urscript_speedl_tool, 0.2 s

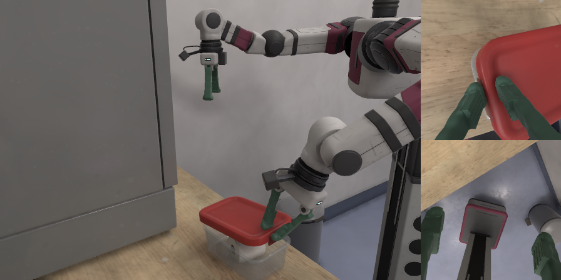R 0 203 1031, 0 100 0, 22 0 98, 100. L 114 383 567, -42 90 10, -59 -36 72, 14. Camera 506, -1 33 94, 100 3 0

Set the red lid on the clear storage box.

speedl(in_tool([0.000, 0.000, 0.000, 0.00, 0.00, 0.00]), a=5) # right
rq_move(0) # right
speedl(in_tool([-0.009, -0.020, 0.044, 0.06, 0.02, 0.03]), a=5) # left
rq_move(226) # left
